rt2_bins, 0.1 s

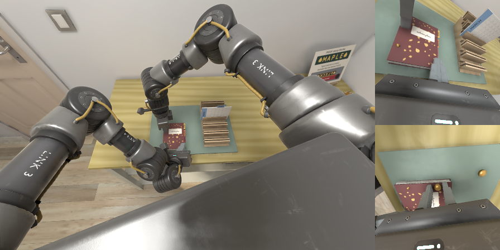R 507 -48 843, 0 0 -100, 99 -13 0, 25. L 384 -100 842, 69 -49 -53, -40 -87 29, 0. Base. Head -20 57. Camera 115 -23 1456, 51 -19 -84, -34 -94 0

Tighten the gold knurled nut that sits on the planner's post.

0 128 128 128 129 128 170 196 128 128 128 128 128 128 255 128 128 128 128 128
